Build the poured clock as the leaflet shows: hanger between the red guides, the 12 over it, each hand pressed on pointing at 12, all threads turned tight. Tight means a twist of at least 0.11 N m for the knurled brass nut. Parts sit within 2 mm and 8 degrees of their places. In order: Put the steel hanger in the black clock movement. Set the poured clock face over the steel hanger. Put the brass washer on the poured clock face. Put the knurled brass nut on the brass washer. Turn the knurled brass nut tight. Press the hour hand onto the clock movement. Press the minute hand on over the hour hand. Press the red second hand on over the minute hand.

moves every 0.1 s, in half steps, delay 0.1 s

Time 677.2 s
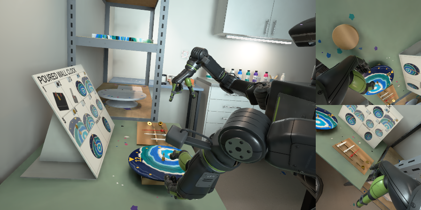C513 R535550498518598500405517473072t515488623i515604624m506544574r490540567l479539560e604531544 L516560362468525591509405529036t515477624i521428625m504426626r488424622l473420610e599518286

R488534462508488498500e467506493
R491526469506490498500e476500497
R494518479504492501500
R498510486502494501500
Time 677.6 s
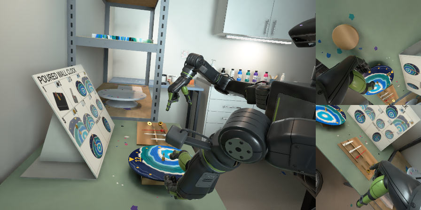C513 R532557491519598506408520466072t515488623i515604624m506544574r490540567l479539560e599532543 L516560362468525591509405529036t515477624i521428625m504426626r488424622l473420610e599517286

hold
hold
hold
hold
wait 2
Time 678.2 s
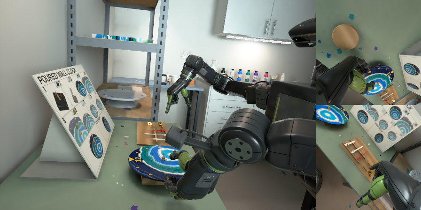C513 R532558490519598507409520464072t515488623i515604624m506544574r490540567l479539560e598532543 L516560362468525591509405529036t515477624i521428625m504426626r488424622l473420610e599517286

R502496499
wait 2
R502498499
Rt500503501i500496501
R500500500t500512501i500488501
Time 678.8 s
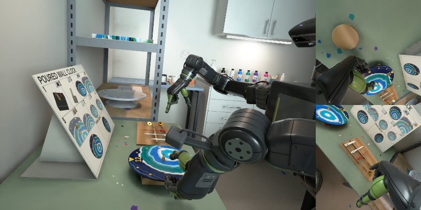C513 R532558490519598507409520464070t515488623i515602625m506544574r490540567l479539560e598532543 L516560362468525591509405529036t515477624i521428625m504426626r488424622l473420610e599517286

R496500499502498501500i500488500
R489502499506496505500t500511500i500492498
R483504499509496508500t500509495i500490487
R477506499511494509500t500511489i501488483
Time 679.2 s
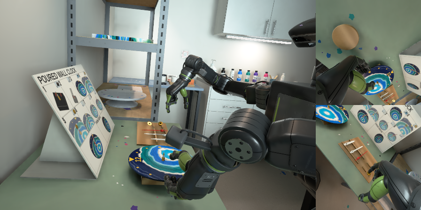C513 R530559490516598511409518463046t515504623i515586622m506544574r490540567l479539560e596533542 L516560362468525591509405529036t515477624i521428625m504426626r488424622l473420610e599517286

R468508499514492512500t501512484i501490486
R462512499517490516500t501510487i501491494
R456514499520488517500t501511493i500497499
R449518499523486520500t500507498i500498500
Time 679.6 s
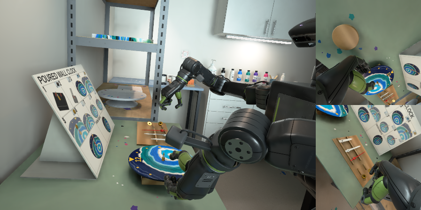C513 R521562490504597524410514458025t517519607i516573608m506544574r490540567l479539560e591535540 L516560362468525591509405529036t515477624i521428625m504426626r488424622l473420610e599517286

R446522500523486522500t500502499i501494499m500500499r500501499l500500499e476508489
R448526499523486520500t499496500i500497500m500499500l501500500e481508491
R451524498523486520500t500501500l501500500
R458524498520488517500l500500501
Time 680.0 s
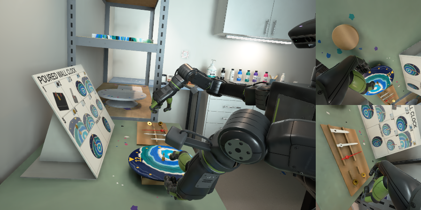C513 R509567491487591539413509451022t516520607i517570608m506543574r490540566l479539559e586537538 L516560362468525591509405529036t515477624i521428625m504426626r488424622l473420610e599518286

R465524500515490516500t500506498i501493497m500500498r500500499l500500499
R473520500512492513500t500501500i500500499m500501500r500499500l499500500
R481516500511494509500t501500500i500502500r500500501l500500501
R485510500508496506500m500500501r500500501l500500501
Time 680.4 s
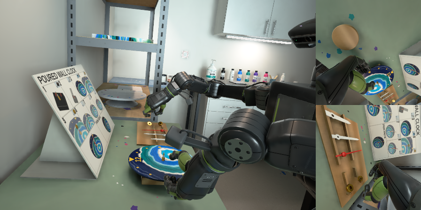C513 R502572491477585547416507447018t517524606i517569607m506544574r490540566l478539560e584539536 L516560362468525591509405529036t515477624i521428625m504426626r488424622l473420610e599518286

R492508500504496505500i500501501
R496504499501498504500
R500500500
hold
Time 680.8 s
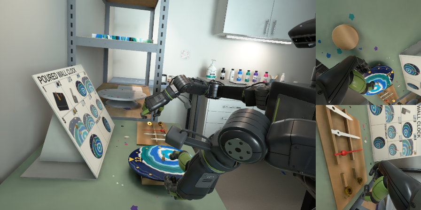C513 R500573491474583549416506445018t517524606i517570608m506543574r490540566l478539560e583540536 L516560362468525591509405529036t515477624i521428625m504426626r488424622l473420610e599518286

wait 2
R502504501499500498500
R501512504
R502520506497500497500
R502524506497502497500
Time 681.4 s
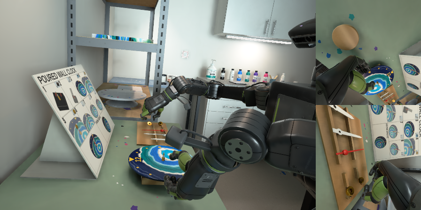C513 R500576492475584548417507445018t517524606i517570608m506543574r490540566l478539560e584541536 L516560362468525591509405529036t515477624i521428625m504426626r488424622l473420610e599518286

R503524503
R502520499
R502512499
R502508499
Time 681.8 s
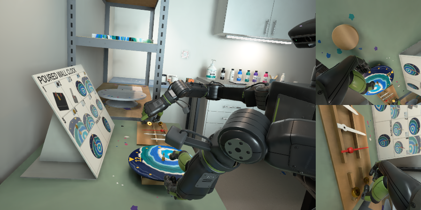C513 R500581492477585548416507446018t517524606i517570608m506543574r490540566l478539560e584542536 L516560362468525591509405529036t515477624i521428625m504426626r488424622l473420610e599518286

hold
hold
hold
Rt500505500i500495500
hold
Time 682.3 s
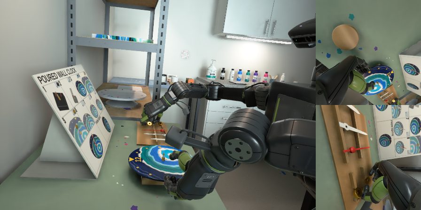C513 R500582492476585548416507446017t517525606i517569608m506543574r490540566l478539560e585542536 L516560362468525591509405529036t515477624i521428625m504426626r488424622l473420610e599518286

Ri500495500
Rt500502500i501495500
Ri501495500
Rt500502500i501495500
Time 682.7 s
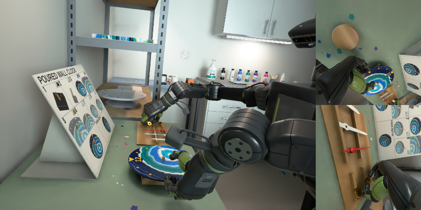C513 R500582492476585548416507446009t517529606i518562608m506543574r490540566l478539560e585542536 L516560362468525591509405529036t515477624i521428625m504426626r488424622l473420610e599518286

Rt500503500i500495500
Rt500504500i500495500
Rt500501499i500498499r500500499l500500499
Rt501503498i501496497m500500497r500500497l501500497
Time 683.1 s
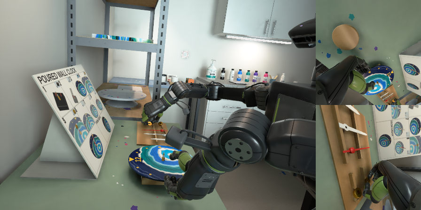C513 R500581492476585548416507446006t517530607i518560609m506543574r490540566l478539560e585542536 L516560362468525591509405529036t515477624i521428625m504426626r488424622l473420610e599518286

hold
Rt500505498i501494497m500500497r500500497l501500497
Rt500504498m500500497r500500497
Rm500500497r500500497l500500498
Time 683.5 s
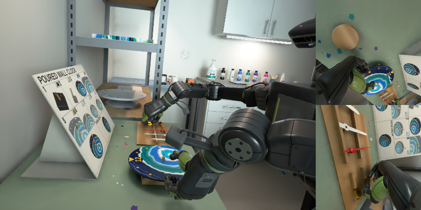C513 R500581492476585548416507446006t518531607i518560608m506543570r490540562l479539556e585542536 L516560362468525591509405529036t515477624i521428625m504426626r488424622l473420610e599518286

Rm500500497r500500497l500501498
R502498499
R502492499m500501498r500501498l500501499
R500482500
R500466500
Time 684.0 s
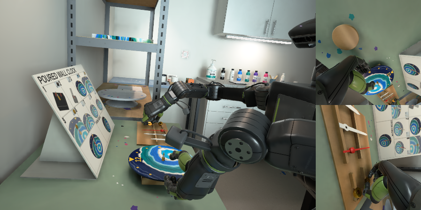C513 R500581492477585548416507446006t518531607i518560609m506544567r491541559l479540554e584542536 L516560362468525591509405529036t515477624i521428625m504426626r488424622l473420610e599518286

R502460499r499501499l500501499
R504462501
R504474501
hold
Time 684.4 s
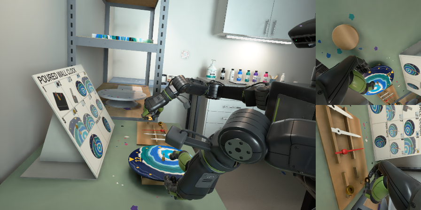C513 R500573492476585547416507446006t518531607i518560609m506544566r490541558l478541553e584540536 L516560362468525591509405529036t515477624i521428625m504426626r488424622l473420610e599518286

R500496500
hold
hold
hold
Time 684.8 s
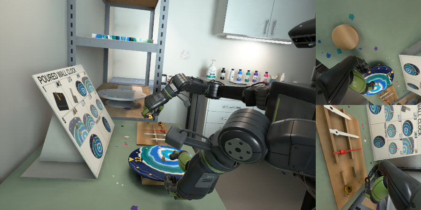C513 R500573492476585548416507446006t518531607i518560609m506544566r490541558l478541553e584540536 L516560362468525591509405529036t515477624i521428625m504426626r488424622l473420610e599518286

R503492489498500499500
R505488475496502499500
R507482456493504498500
R510476436491504497500
R511468419488506495500e447492464
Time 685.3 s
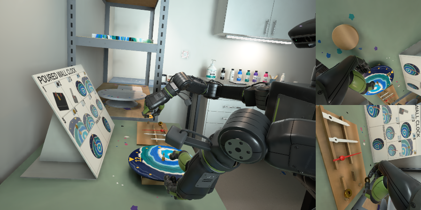C513 R501570485479587544415506447006t518531607i518560609m506544566r490541558l478541553e578540533 L516560362468525591509405529036t515477624i521428625m504426626r488424622l473420610e599518286

R512464409486506496500
R512466402486506496500
R514474402486508494500
R514482402484508495500
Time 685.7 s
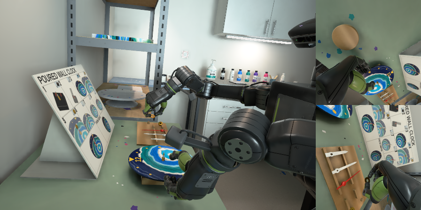C513 R503564465483592536413504450006t518531607i518560609m506544566r490541558l478541553e565539522 L516560362468525591509405529036t515477624i521428625m504426626r488424622l473420610e599518286

R514488402484508495500
R513494400484508495500
R513496400484508496500e454500432
R513498400484506496500e460500431
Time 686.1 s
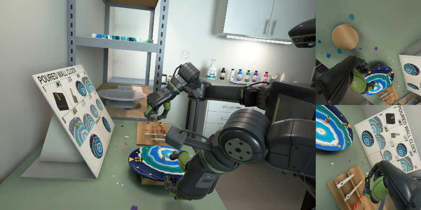C513 R506562442490596526410502456006t518531607i518560609m506544566r490541558l478541553e554540508 L516560361468525591509405529036t515477624i521428625m504426626r488424622l473420610e599518286

R511498400484506496500e463504426
R511498400484508495500e466506423
R514500402484508495500t498503498e471502425
R515498404484506496500e476502422
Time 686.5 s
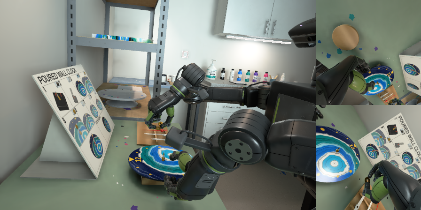C513 R509563420495599515408501461006t518531607i518560609m506544566r490541558l478541553e547540491 L516560361468525591509405529036t515477624i521428625m504426626r488424622l473420610e599518286

R514500408484506496500e482504426
R512502417486506496500e487510431
R509506428489506497500e492510440
R508510445489504497500e495506457
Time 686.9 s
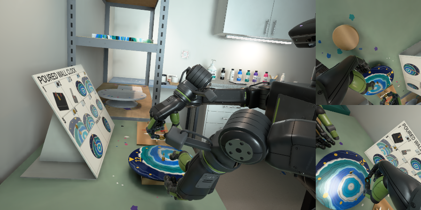C513 R511563400499600505406501465006t517531607i518560609m506544566r490541558l478541553e544542476 L516560361468524592509405529036t515477624i521428625m504426626r488424622l473420610e599517286

R507510460491502499500e498506471
R504506478e499508477
R504502486498502501500e500506485
R503500495498502501500
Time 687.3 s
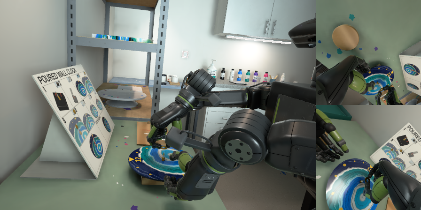C513 R512565392500600501406500467006t517531607i518560609m506544566r490541558l478541553e544543472 L516560361468524592509405529036t515477624i521428625m504426626r488424622l473420610e599517286

hold
hold
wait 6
R501498504
hold
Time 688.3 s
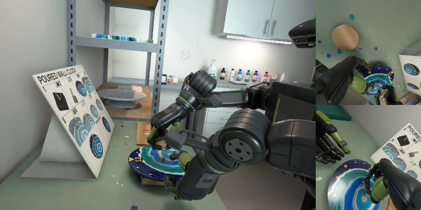C513 R512566391500600500405500467006t517531607i518560609m506544566r490541558l478541553e544543472 L516560361468524592509405529036t515477624i521428625m504426626r488424622l473420610e599518286

R501498504
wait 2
R502500501
R502504501
R502512501
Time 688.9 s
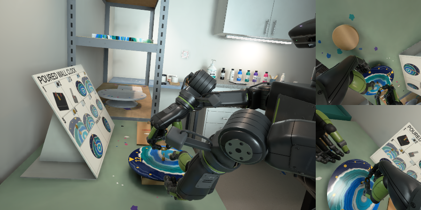C513 R512566392500600500405500467006t517531607i518560609m506544566r490541558l478541553e544544472 L516560361468524592509405529036t515477624i521428625m504426626r488424622l473420610e599518286

R502520501499500498500
R502524501
R501522502
R501516502
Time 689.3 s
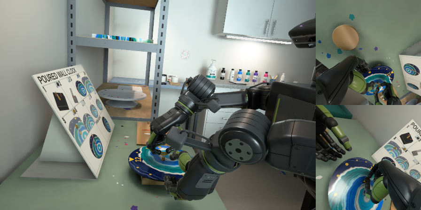C513 R512571391501600500406501467006t517531607i518560609m506544566r490541558l478541553e544546472 L516560361468525592509405529036t515477624i521428625m504426626r488424622l473420610e599518286

R501512502
R502510501
R502512501500500500500
hold
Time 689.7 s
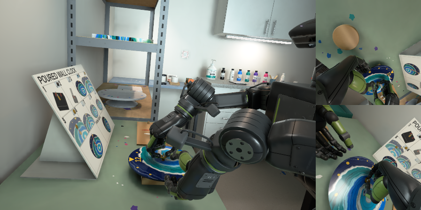C513 R512572391500600499405500467006t517532606i518561609m506544566r490541558l478541553e544547473 L516560361468524592509405529036t515477624i521428625m504426626r488424622l473420610e599518286

hold
R501506502
R501500504
R501490504
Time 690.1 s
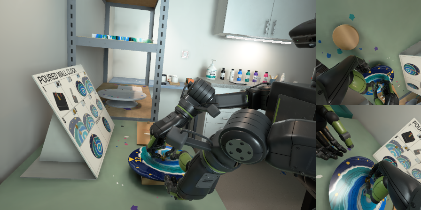C513 R512572391500600499406500467006t516532606i518561609m506544566r490541558l478541553e544547473 L516560361468524592509405529036t515477624i521428625m504426626r488424622l473420610e599518286

R501480504
R502472501
R504472501
R502478501
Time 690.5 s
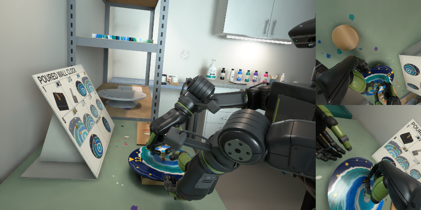C513 R512568391501600500405500467006t516532607i518560609m506544566r490541558l478541553e544545472 L516560361468525592509405529036t515477624i521428625m504426626r488424622l473420610e599518286

R501484502
R501490502
hold
hold
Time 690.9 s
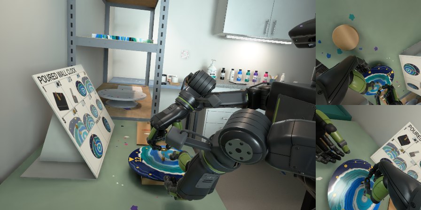C513 R512566391501600500405500467006t516532607i518560609m506544566r490541558l478541553e544544472 L516560361468524592509405529036t515477624i521428625m504426626r488424622l473420610e599518286

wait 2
R502504501
R502510501
R502518501
R502524501
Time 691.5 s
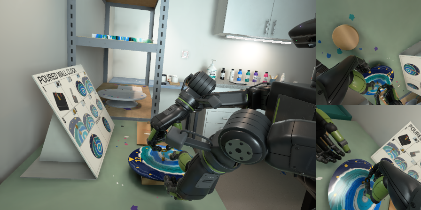C513 R512568391501600500405500467006t516532607i518560609m506544566r490541558l478541553e544545472 L516560361468524592509405529036t515477624i521428625m504426626r488424622l473420610e599518286

R502524501
R501520504
R501514504
R501508502
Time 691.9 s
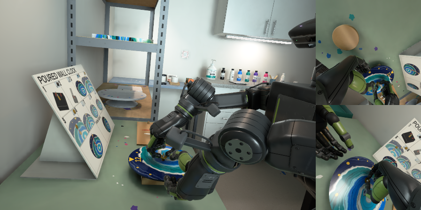C513 R513573391501600500406500467006t516532607i518560609m506544566r490541558l478541553e545548472 L516560361468525592509405529036t515477624i521428625m504426626r488424622l473420610e599518286

hold
hold
hold
Rt500501499i501497498
Rt500500499i500499500
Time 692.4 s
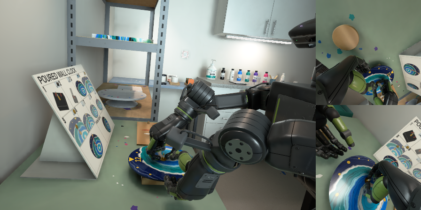C513 R512574391501600500405500467006t516532607i518560609m506544566r490541558l478541553e545548472 L516560361468524592509405529036t515477624i521428625m504426626r488424622l473420610e599518286

Rt500498500i500502500
Rt499495500i499505500
Rt500491501i499510499m500500502r500500502l500500501
Rt500495500i499507499m500499505r500500503
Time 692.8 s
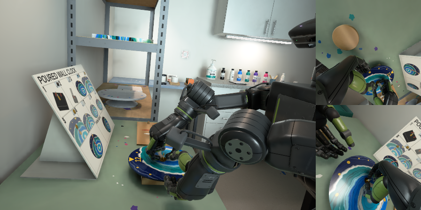C513 R512574391501600500405500467011t516528607i518564609m506544566r490541558l478541553e545548472 L516560361468525592509405529036t515477624i521428625m504426626r488424622l473420610e599518286

Rm500500505r500500504l501498503
Rt501501499m500500505r500500504l501498503
Rl500500503
Rm500500502r500500502l500500503
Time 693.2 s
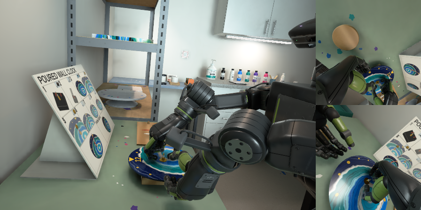C513 R512574391501600500405500467017t517524606i517569608m506544573r490541563l479540556e545548472 L516560361468525592509405529036t515477624i521428625m504426626r488424622l473420610e599518286

R503496503r500500502l500500502
R503494503m500500501
R502484501r500499501l501499501
R502472501r500499501e496476499
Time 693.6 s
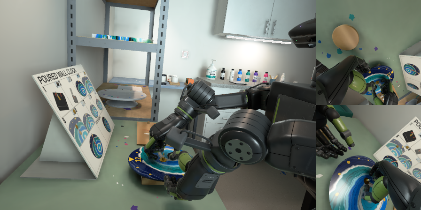C513 R513573391501600500405500467017t517525606i517569608m506544574r490541565l478540559e545548472 L516560361468525592509405529036t515477624i521428625m504426626r488424622l473420610e599518286

R502462501e495472497
R501454502
R502454501
R502464501e496470499
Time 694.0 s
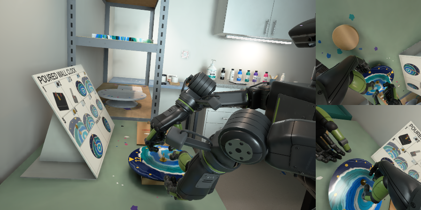C513 R512565391500600500405500467017t517525606i517569608m506544574r490540566l479539560e544542471 L516560361468525592509405529036t515477624i521428625m504426626r488424622l473420610e599517286

R503478503
R501490504
hold
hold
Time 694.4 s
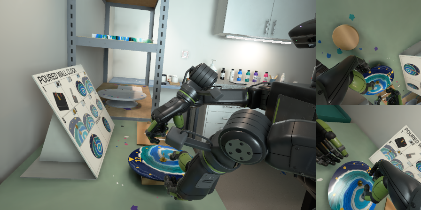C513 R512561391500600500405500467017t517525606i517569608m506544574r490540566l479539560e543539472 L516560361468524592509405529036t515477624i521428625m504426626r488424622l473420610e599518286

R502498501
R502498508t500499500i500501500
R502498520502502501500
R502498539506504500500
R502500562510508499500
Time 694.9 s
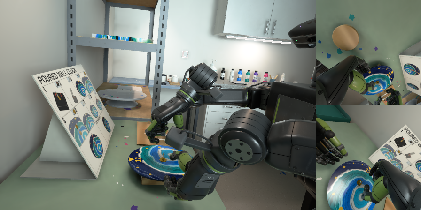C513 R513561394500600501405500468018t517524606i517570608m506544574r490540566l479539560e543539474 L516560361468524592509405529036t515477624i521428625m504426626r488424622l473420610e599518286

R502500583512510498500
R503500597516512497500e510476566
R503500606518512497500e514460573
R504500608518514499500e519454578
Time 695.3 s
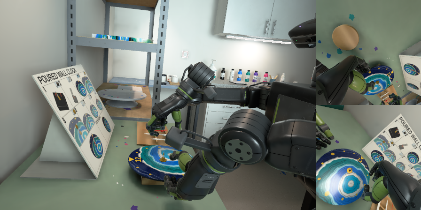C513 R513562413502599511403505476019t517524606i517570608m506544574r490540566l479539560e546535488 L516560361468524592509405529036t515477624i521428625m504426626r488424622l473420610e599518286

R503500606516514497500e525462574 Le500498500
R501500606516512497500e529458568
R501502606518512497500e532470565
R503500606518514497500e531486562
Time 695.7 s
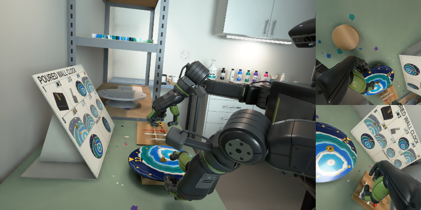C513 R513562436505597523401508486019t517524606i517570608m506544574r490540566l479539560e552527504 L516560361468525592509405529036t515477624i521428625m504426626r488424622l473420610e599518286

R503500606518514497500e535484558 Le496498501
R501500606516512499500e541476559
R503510606518512497500e542488556
R504512601516512497500
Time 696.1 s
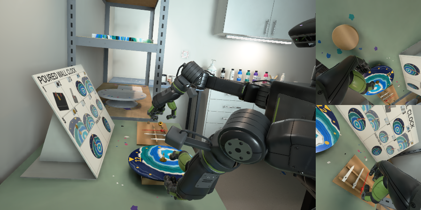C513 R513563459509593534401511497019t517524606i517570608m506544574r490540566l479539560e560524516 L515560361468525592509405529036t515477624i521428625m504426626r488424622l473420610e599518286

R503522599516512499500
R503532597516512499500
R502534589516512497500
R501532579514510498500
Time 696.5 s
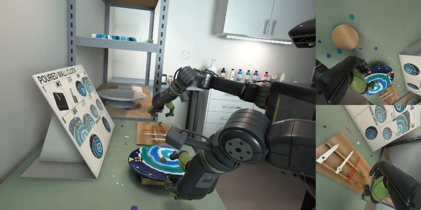C513 R514568481514589544401512507019t517524606i517570608m506544574r490540566l479539560e569527526 L516560362468525592509405529036t515477624i521428625m504426626r488424622l473420610e599518286

R500524563510508499500
R502516541506506500500
R503508522504502501500
hold
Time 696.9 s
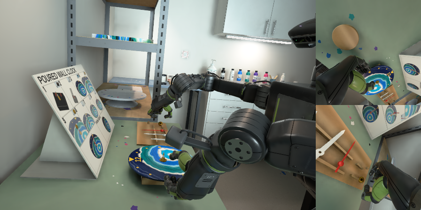C513 R514573493518585549402513513019t517524606i517570608m506544574r490540566l479539560e573529529 L516560362468525591509405529036t515477624i521428625m504426626r488424622l473420610e599518286

hold
R502498499
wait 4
R501498498
hold
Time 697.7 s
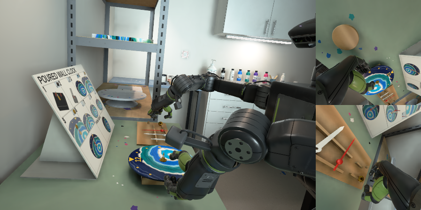C513 R514574493517585550402513513019t517524606i517570608m506544574r490540566l479539560e573529529 L516560362468525591509405529036t515477624i521428625m504426626r488424622l473420610e599518286

hold
hold
R502504499
R502512499502500501500
R502518499
